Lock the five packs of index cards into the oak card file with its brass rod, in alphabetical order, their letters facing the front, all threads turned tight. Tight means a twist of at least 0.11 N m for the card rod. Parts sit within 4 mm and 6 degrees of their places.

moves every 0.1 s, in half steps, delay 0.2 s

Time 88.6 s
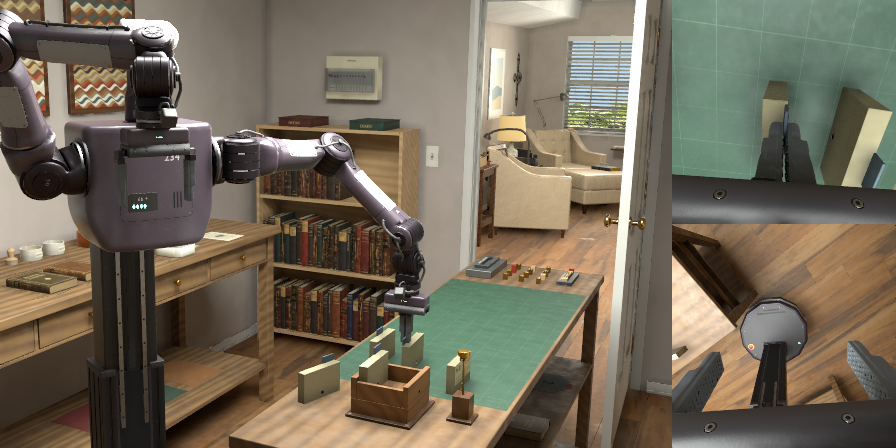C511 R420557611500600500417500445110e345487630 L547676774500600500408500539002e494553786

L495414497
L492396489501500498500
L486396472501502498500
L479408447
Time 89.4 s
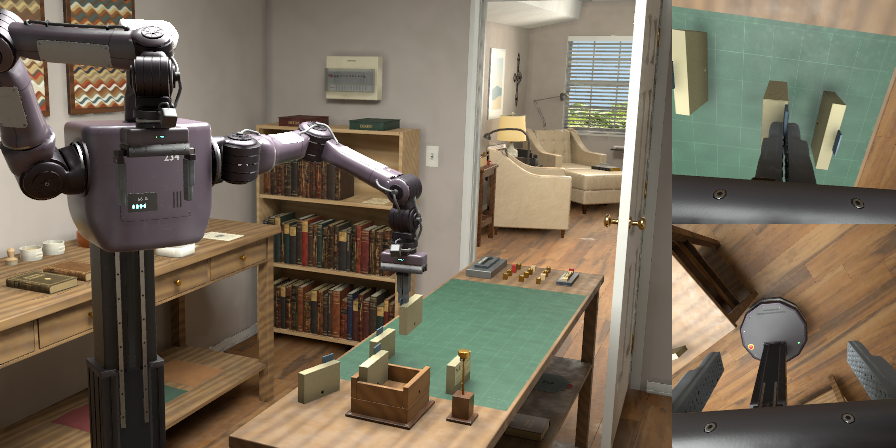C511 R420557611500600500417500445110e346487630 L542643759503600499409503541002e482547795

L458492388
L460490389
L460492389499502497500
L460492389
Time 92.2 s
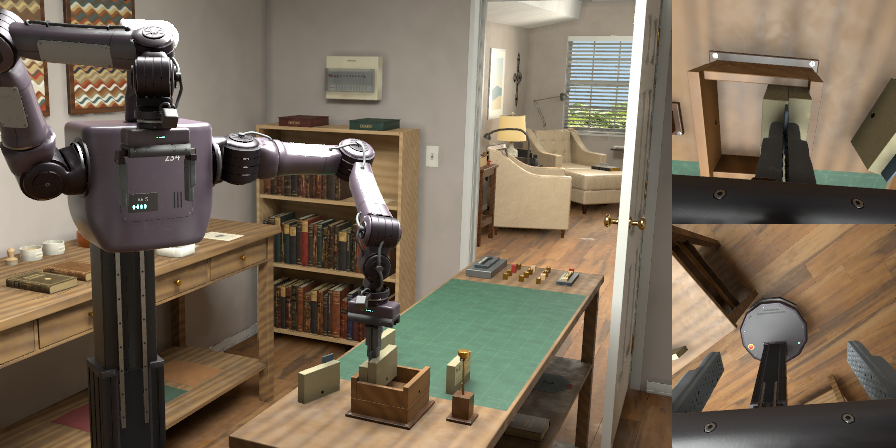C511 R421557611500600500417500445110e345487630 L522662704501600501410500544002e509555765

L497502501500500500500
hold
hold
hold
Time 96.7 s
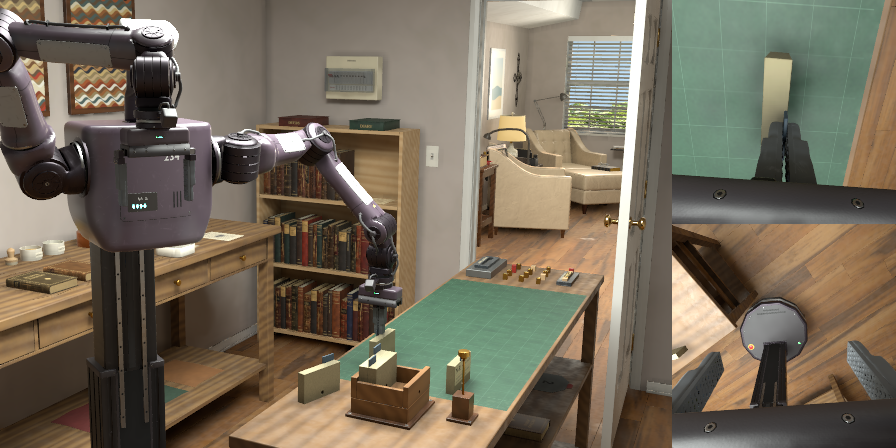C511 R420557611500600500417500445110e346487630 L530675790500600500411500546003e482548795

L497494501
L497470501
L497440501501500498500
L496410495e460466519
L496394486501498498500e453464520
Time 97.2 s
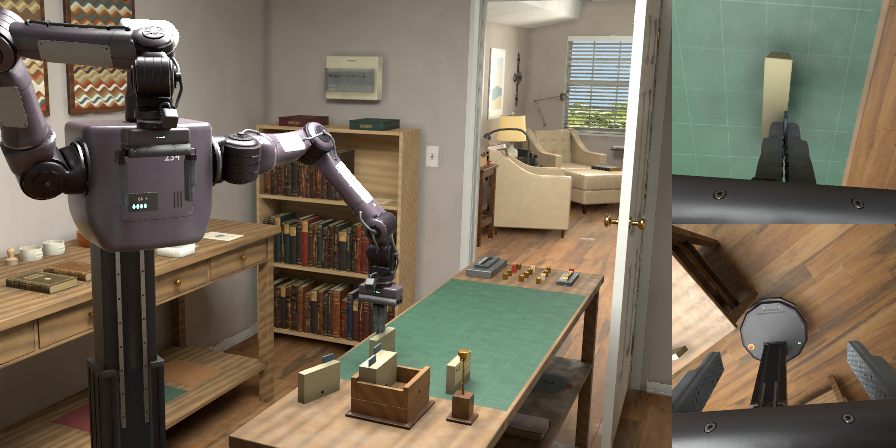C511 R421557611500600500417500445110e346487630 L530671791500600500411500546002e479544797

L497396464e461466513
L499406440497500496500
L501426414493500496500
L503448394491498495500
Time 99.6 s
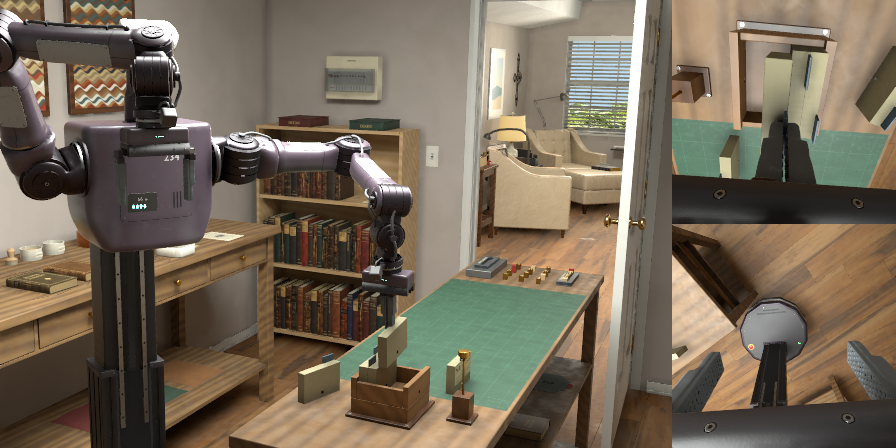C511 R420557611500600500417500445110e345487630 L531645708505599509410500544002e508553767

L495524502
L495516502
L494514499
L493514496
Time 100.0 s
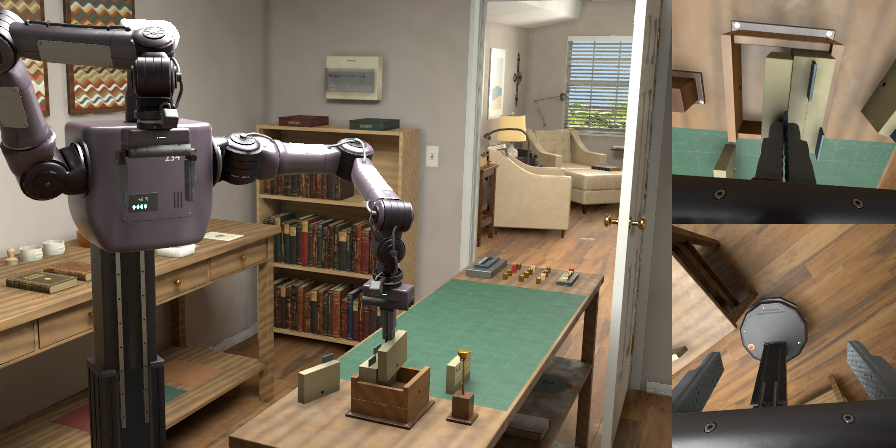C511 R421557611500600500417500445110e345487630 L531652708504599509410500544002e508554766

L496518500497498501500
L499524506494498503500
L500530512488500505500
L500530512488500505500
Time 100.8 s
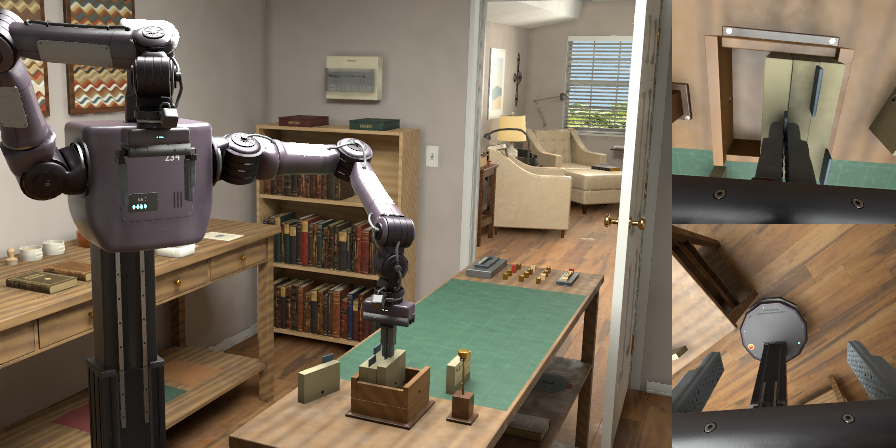C511 R421557611500600500417500445110e345487630 L531663709500600500410500543002e507555767

L497498501
hold
hold
hold
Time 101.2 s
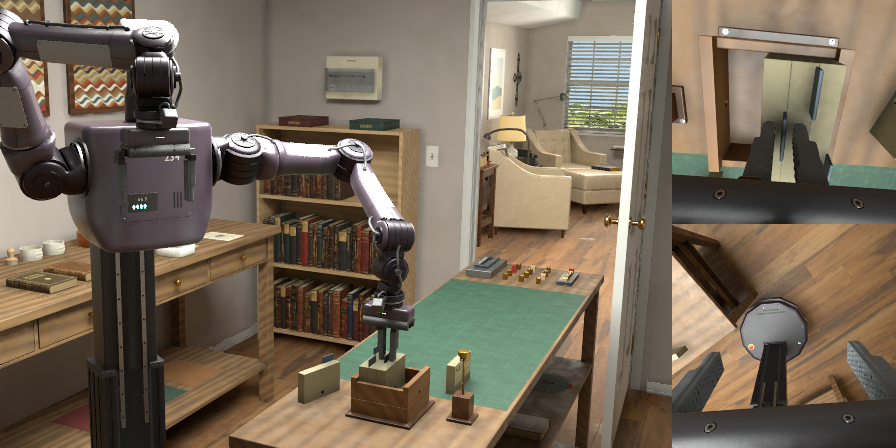C511 R420557611500600500417500445110e345487630 L531664709499600500410499543015e508555767

hold
hold
L496472500
L501448503
L526448523
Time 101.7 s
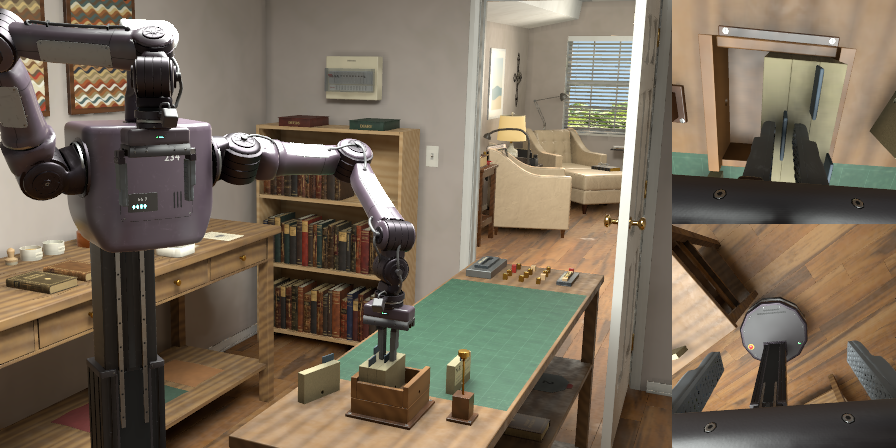C511 R421557611500600500417500445110e345487630 L531664709499600501410499543015e507554768

L552464542500502500509
L572488555
L583508561
L588516564498502499500
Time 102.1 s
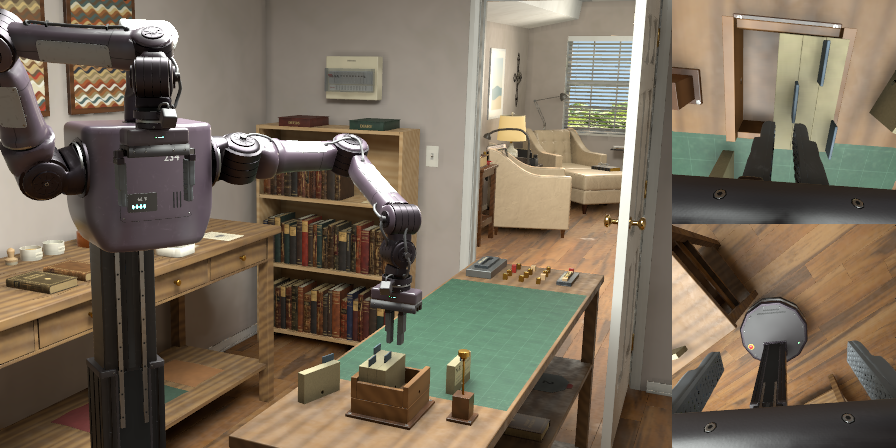C511 R420557611500600500417500445110e345487630 L539654715500600500410500544015e505551772

L586516563
L586514563501502498500
L584514564
L582514563e523528446
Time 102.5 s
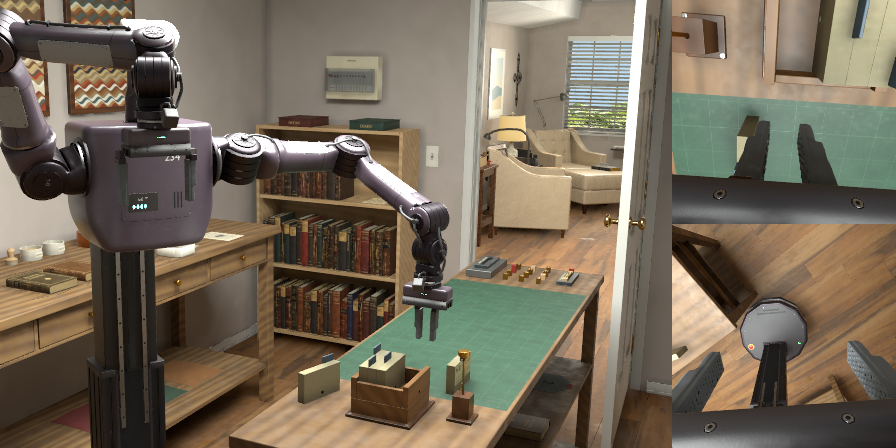C511 R421557611500600500417500445110e345487630 L560658729499600500411500545024e507554768

L578516558501502498500e529530427
L559522542
L533532527
L513524514
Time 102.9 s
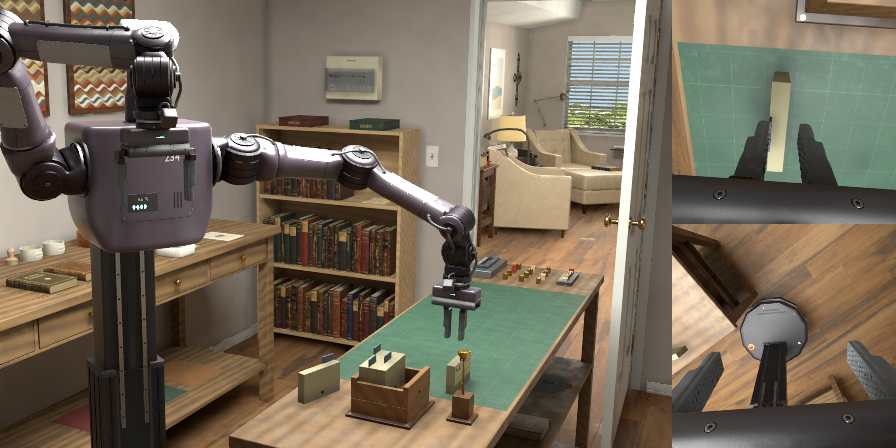C511 R421557611500600500417500445110e345487630 L578662742499600500411499546024e512561754

L500506504
hold
hold
hold
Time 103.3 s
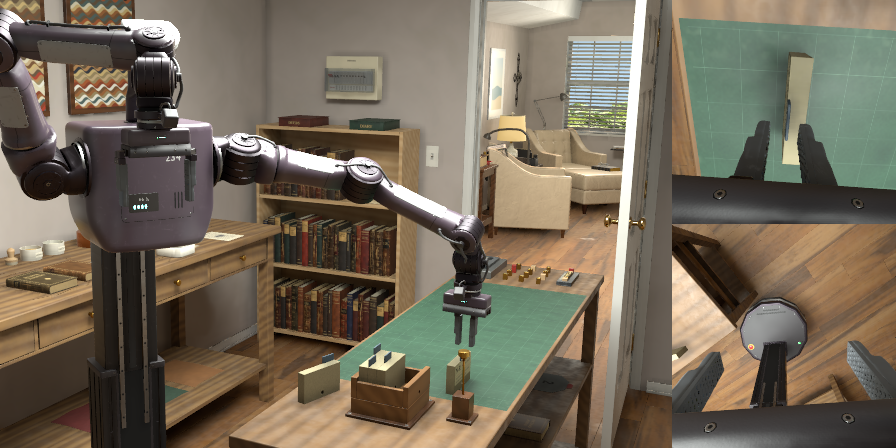C511 R421557611500600500417500445110e345487630 L581667744499600500411499546024e513564750

hold
hold
L493498501
hold
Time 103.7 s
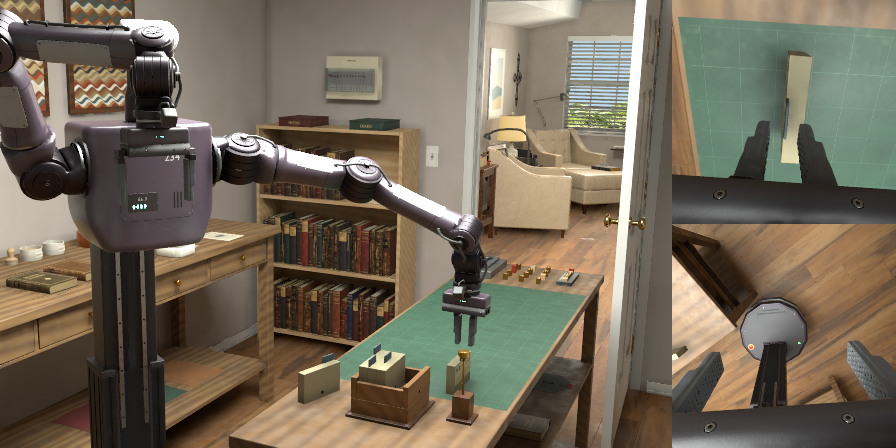C511 R421557611500600500417500445110e345487630 L581667745500600500411500546024e513564750

hold
hold
hold
L493516501
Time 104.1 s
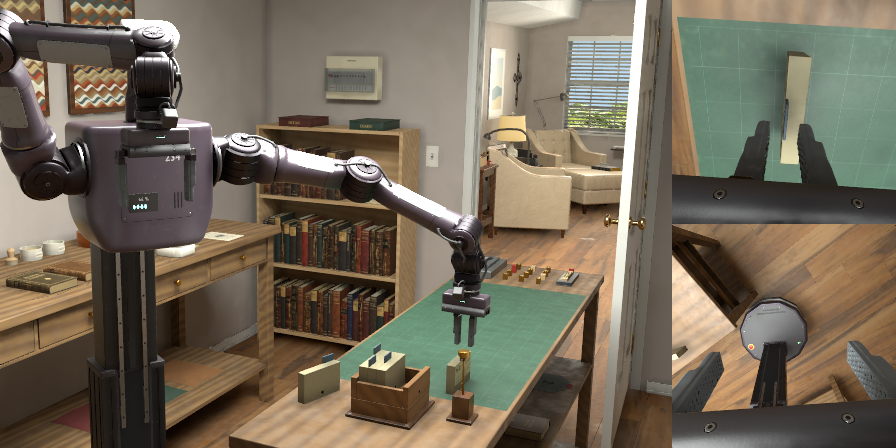C511 R420557611500600500417500445110e345487630 L581667745500600500411500546024e513564750

L493534501498498499500
L493536501
L495530502500500500476
L496516500
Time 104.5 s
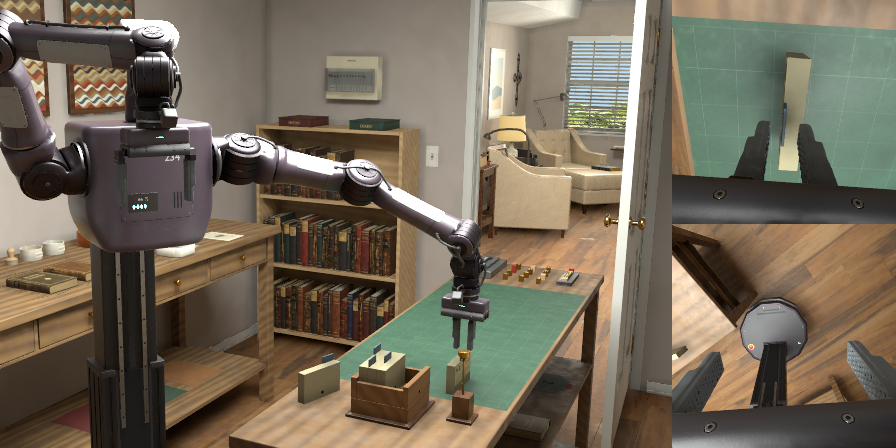C511 R421557611500600500417500445110e345487630 L580672745500600500411500545024e513568748

hold
L495496502
hold
hold
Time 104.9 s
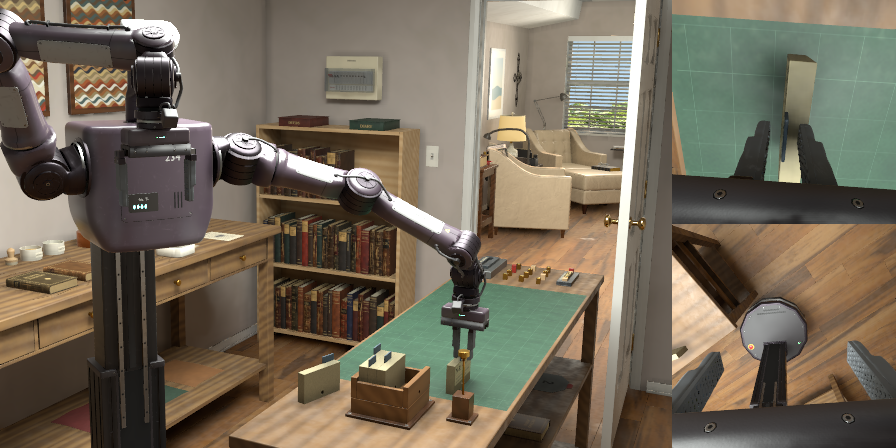C511 R421557611500600500417500445110e345487630 L580676745500600500411500546012e512570745

L493494501500502500500
L492472498500518500500
L488448493498538499500
L474436486498562499500
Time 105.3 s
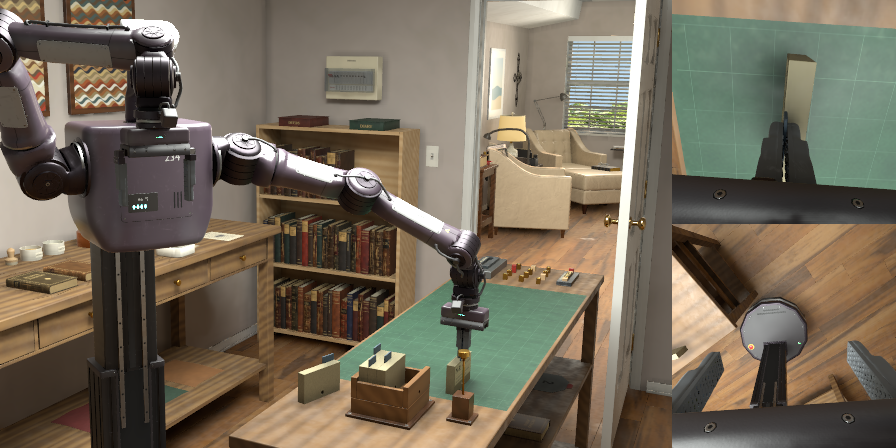C511 R421557611500600500417500445110e345487630 L580675745499600500412500548002e513568747

L462434474497580501500
L455444466496588500500
L451458460496590500500
L451468460496590500500
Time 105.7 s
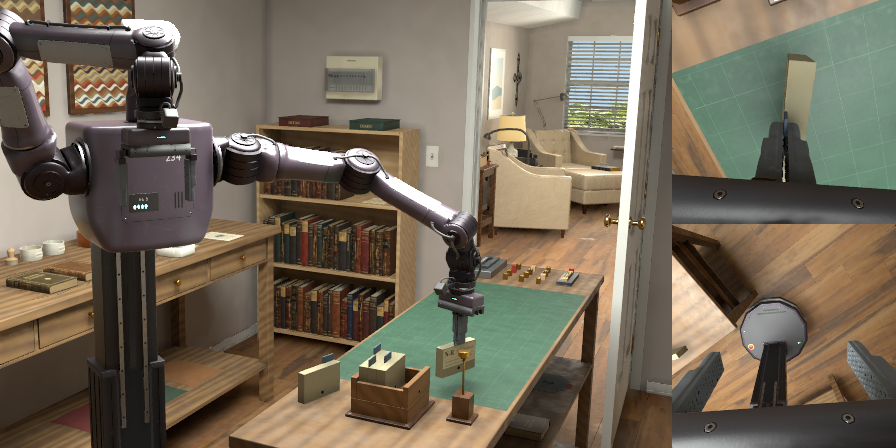C511 R420557611500600500417500445110e345487630 L575662741500600499447501585002e510556761

L455472462496590500500
L456472464496592500500
L457472463495592497500
L455472466495590497500
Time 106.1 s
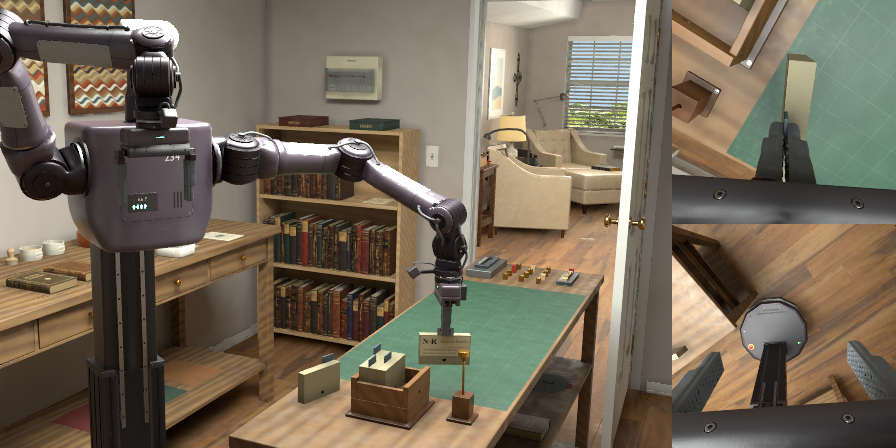C511 R421557611500600500417500445110e345487630 L565655732498600496515504599002e507553768

L454470463495590497500
L454472463494590494500
L455472462492590493500
L454470459490592492500
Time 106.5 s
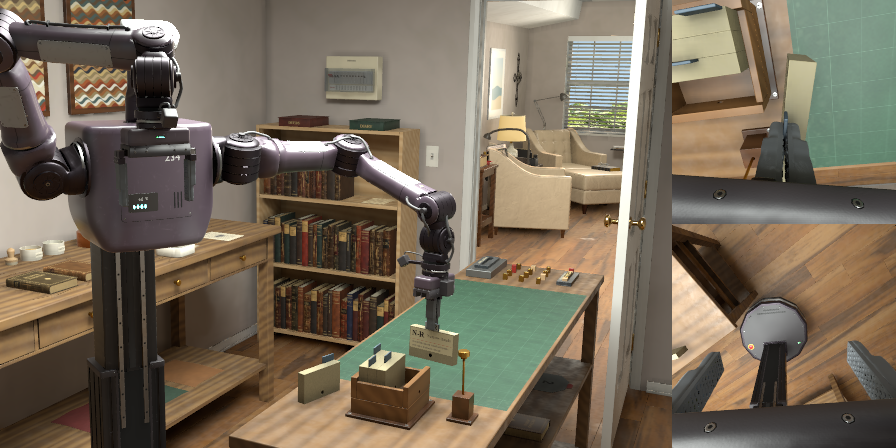C511 R420557611500600500417500445110e345487630 L556649724497600494576506565002e504551773

L452468458490590490500
L447466455491588491500e492500511
Re507502504 L444468456495582493500e498506504
L454488468500564496500
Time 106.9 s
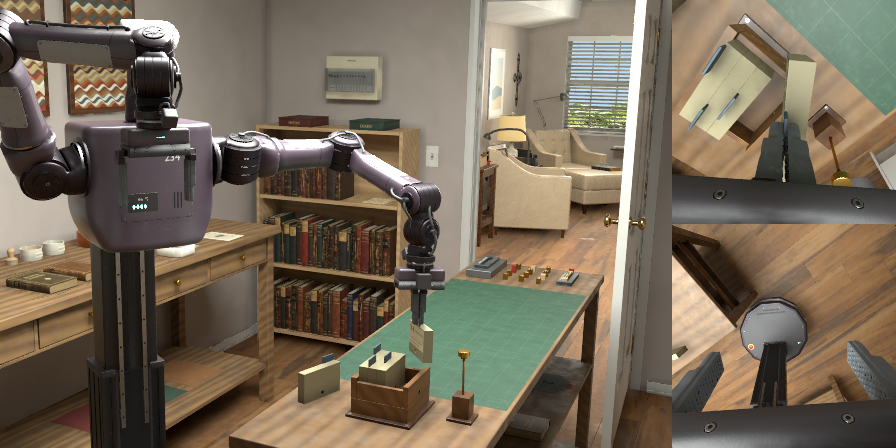C511 R421557611500600500417500445110e345487630 L546643714498599489600502500002e502550777

L469510478504544500500
L483514489504524502500
hold
hold
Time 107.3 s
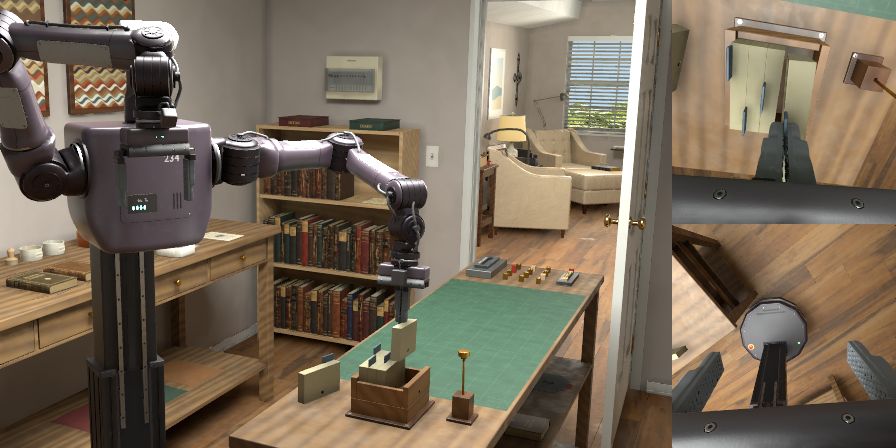C511 R420557611500600500417500445110e346487631 L537642708495599491591500458002e504551774

hold
hold
hold
L496514500
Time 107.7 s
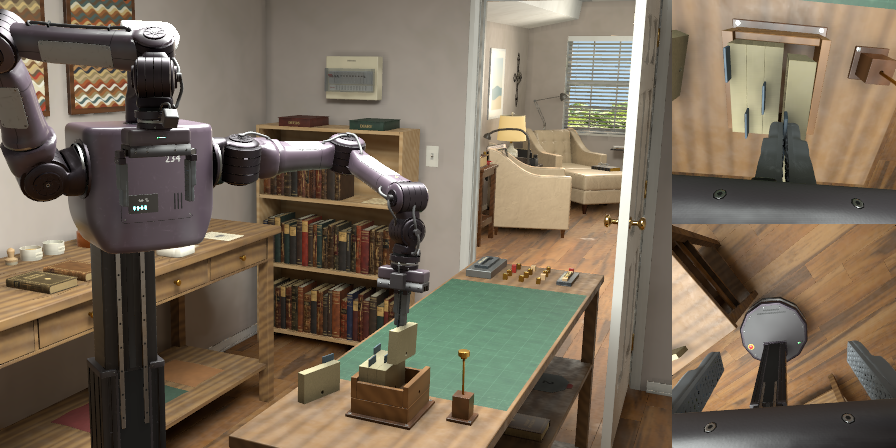C511 R421557611500600500417500445110e345487631 L537643708495599490590500456002e503551774

L496530503
L495534504
L496530503
L495524502
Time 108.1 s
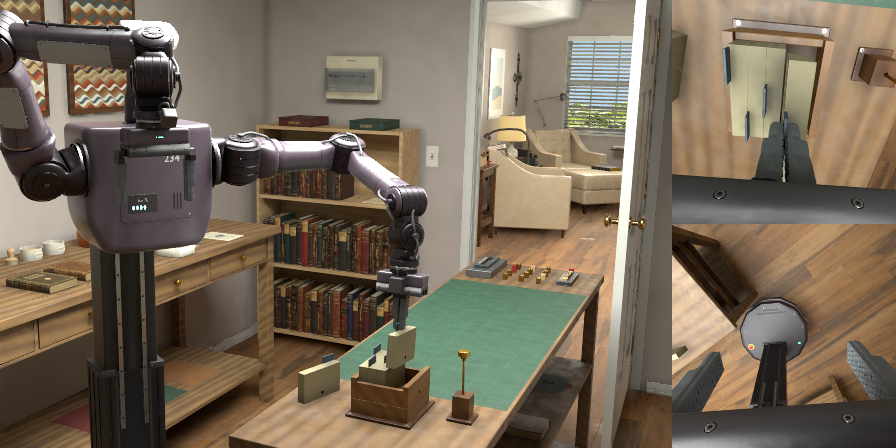C511 R421557611500600500417500445110e345487631 L537647708495599490590500457002e504552773

L495518502
L497514505
L499514506
L496518503504500497500
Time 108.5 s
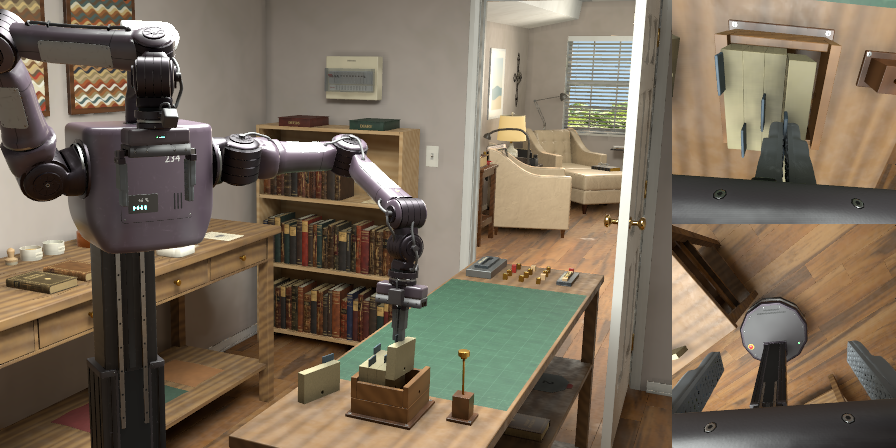C511 R421557611500600500417500445110e345487631 L537653708495599490590500457002e505552772

L493524496509500496500
L490530492512500495500
L490532492512500495500
L491526495507500495500e516508470
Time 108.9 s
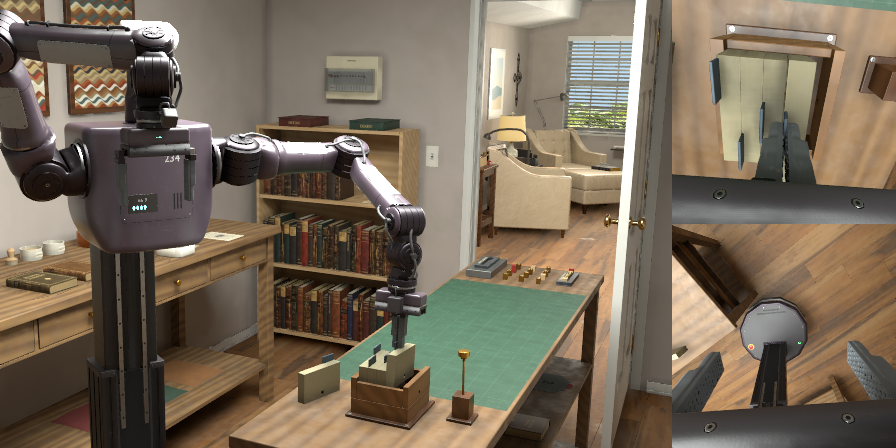C511 R420557611500600500417500445110e345487631 L536658708497600495590500457002e507554768

L493520501504500497513e510500482
hold
L494502503
L495498502
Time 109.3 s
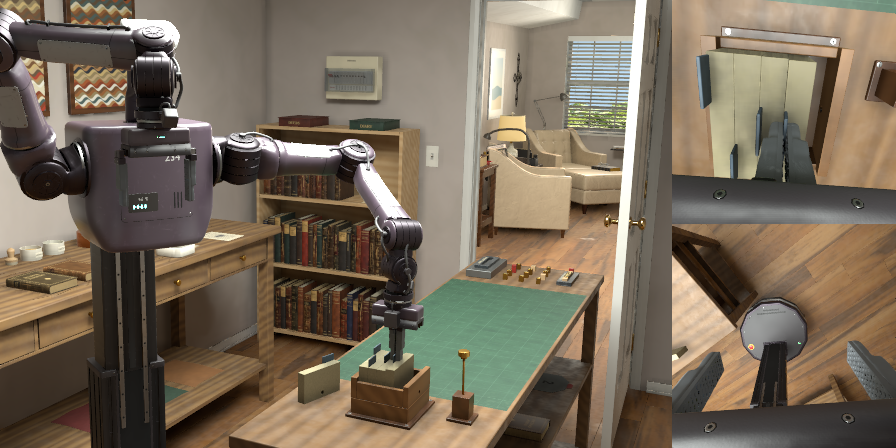C511 R421557611500600500417500445110e345487630 L536664707500600500590500457002e509555764

hold
hold
hold
hold
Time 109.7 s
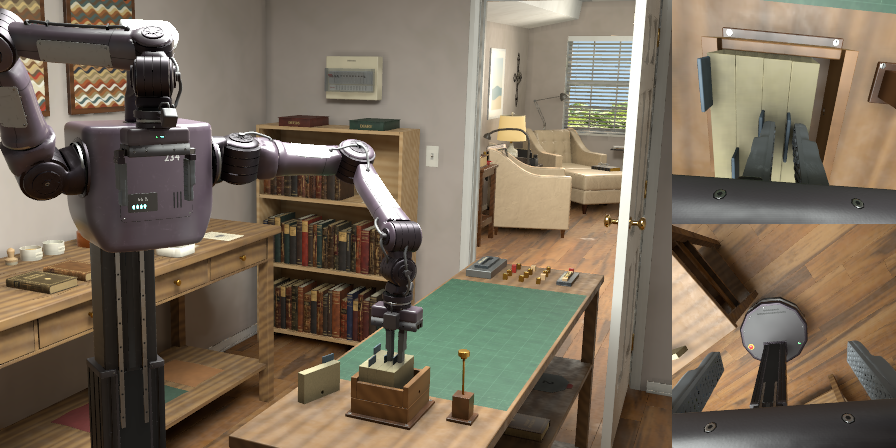C511 R420557611500600500417500445110e345487630 L535664707500600500590500457015e509555764

hold
hold
hold
hold
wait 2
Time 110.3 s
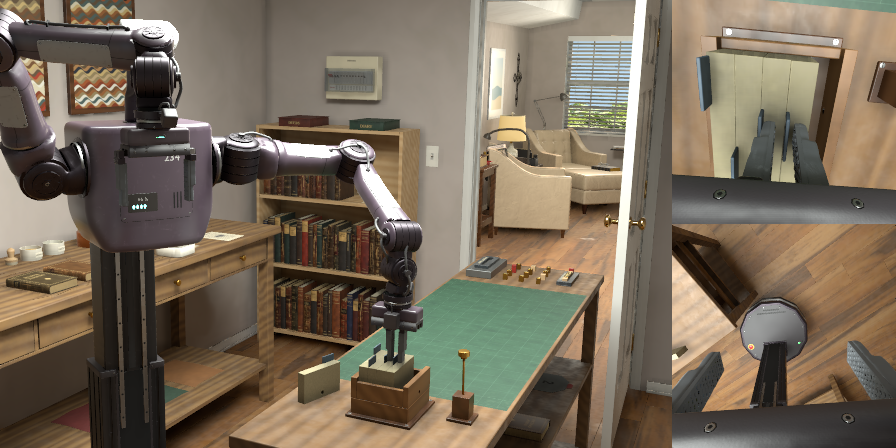C511 R420557611500600500417500445110e345487630 L535664707500600500590500457015e509555764

L497470501500496500500
L493444505500486500500
L473448520500454500500
L453464531500422500509
L445486538500408500500
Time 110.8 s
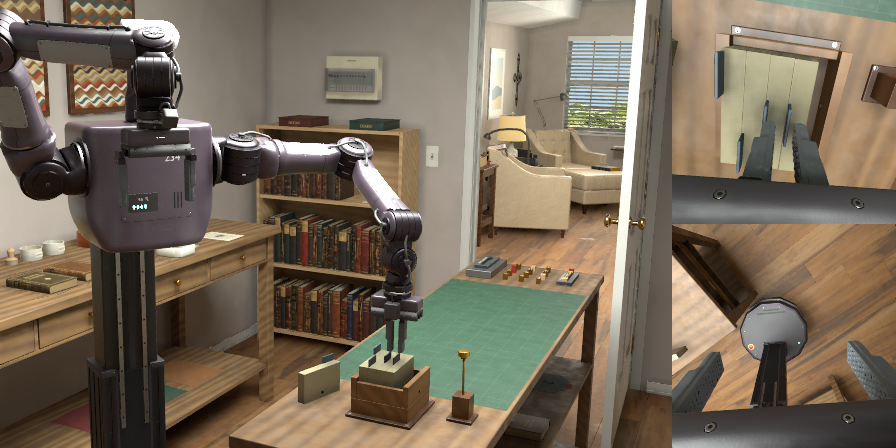C511 R421557611500600500417500445110e345487630 L533656709500600500596500473015e506553769

L446504537500404500500
L450512534502402501500
L453512531502402501500
L454510530500404500500e478498527
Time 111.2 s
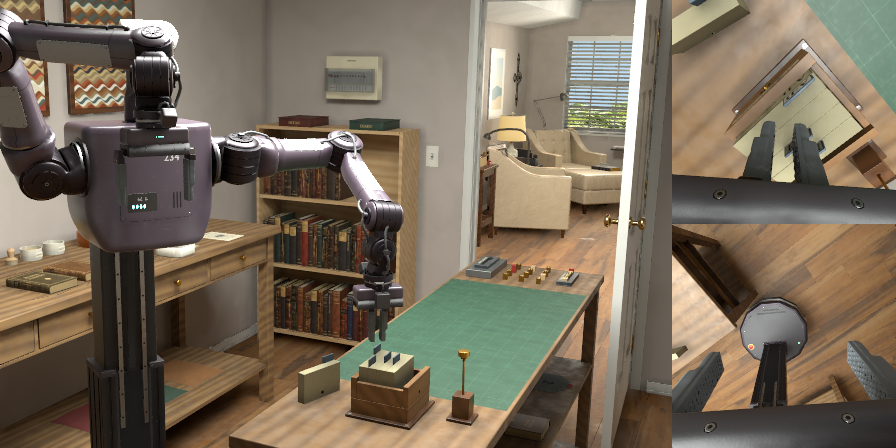C511 R420557611500600500417500445110e345487630 L522656717500600500590500544024e501550778

L454508530500404500500e477498530
L453506531500404500500e477496526
L452508533500404500500e479494523
L450510534500402500500e476494523
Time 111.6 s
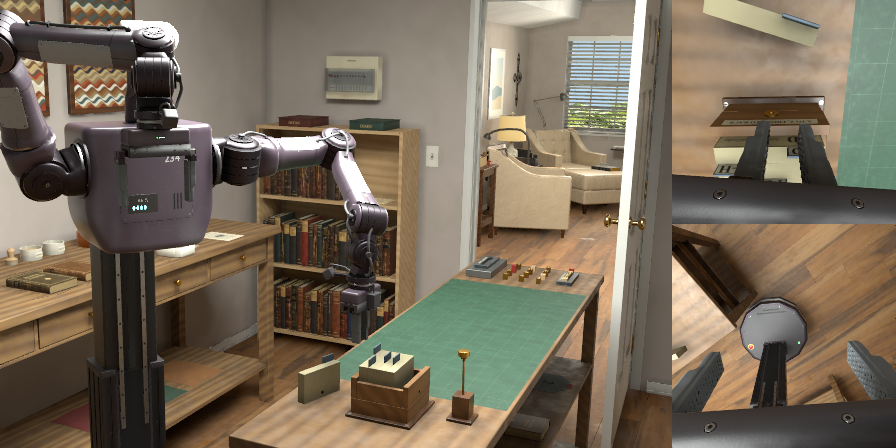C511 R421557611500600500417500445110e345487631 L513658723500600500536500593024e495549784

L451510532500402500500e473492524
L447512535500404500500e470496527
L446516537500410500500
L457526529500426500500
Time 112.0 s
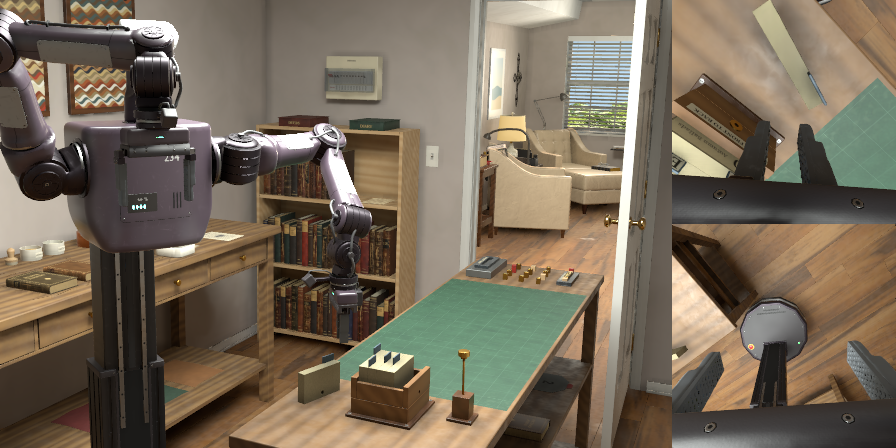C511 R421557611500600500417500445110e346487630 L502661731500600500463500593024e489547790

L471534520500446500500
L485522510500470500500
L496506503
hold
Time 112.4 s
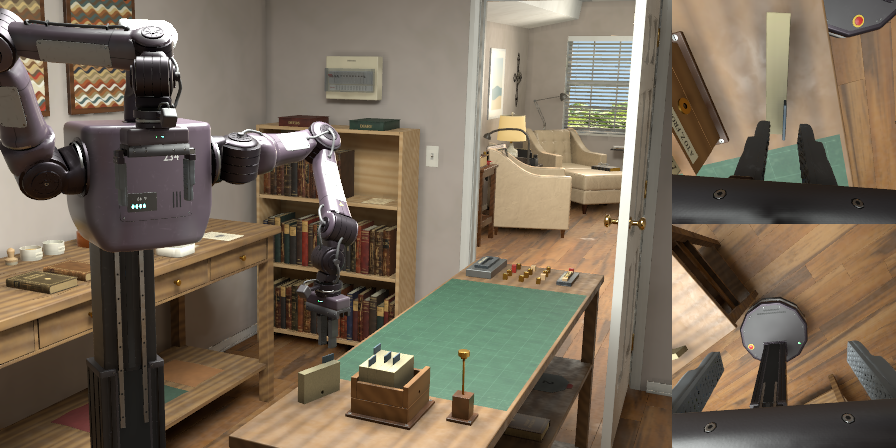C511 R420557611500600500417500445110e346487630 L495667736500600500427500569024e487547792

hold
L496516498500500500500
L495534497
L495538497e539508466
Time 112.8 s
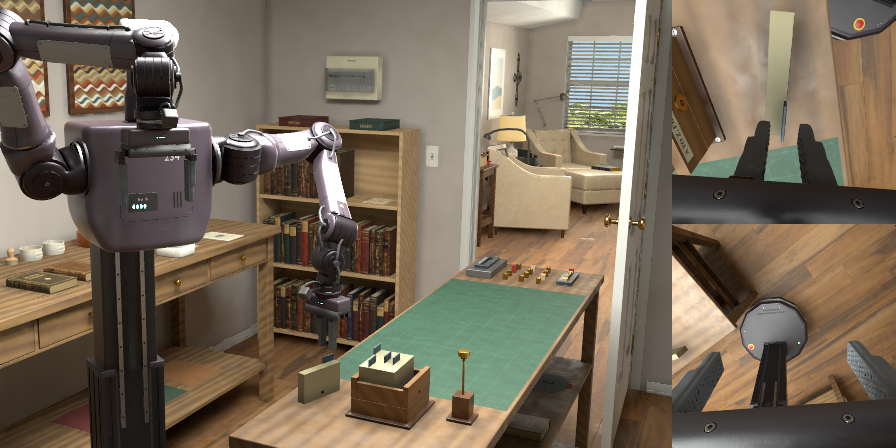C511 R420557611500600500417500445110e346487630 L495668736500600500427500568024e489547790

L496532498500500500476e537504466
L497518501
L497504501
hold
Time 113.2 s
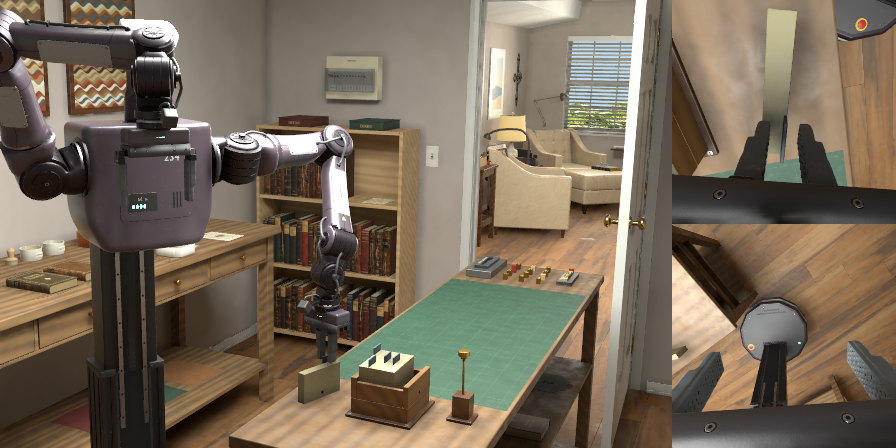C511 R421557611500600500417500445110e346487630 L495676735500600500427500568024e495548784

hold
hold
L498494499500498500500
L498470499
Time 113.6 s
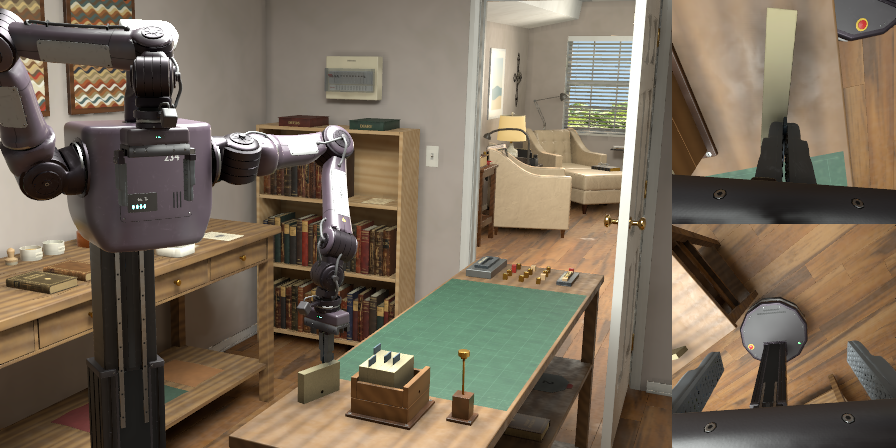C511 R420557611500600500417500445110e346487630 L495676735500600500427500568002e495548784

L498440499501496498500
L501412498501492498500
L507394495503490499500
L525394488502488496500e463494526
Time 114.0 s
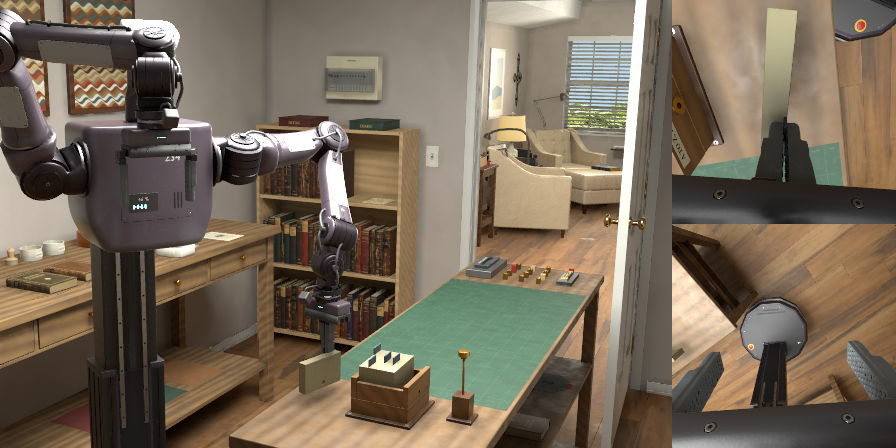C511 R421557611500600500417500445110e346487630 L496664735501600501425500566002e488544791

L547404476499486493500e482506513
L573422462495484493500e506512497
L592440452491484491500e525518484
L602456446490484490500
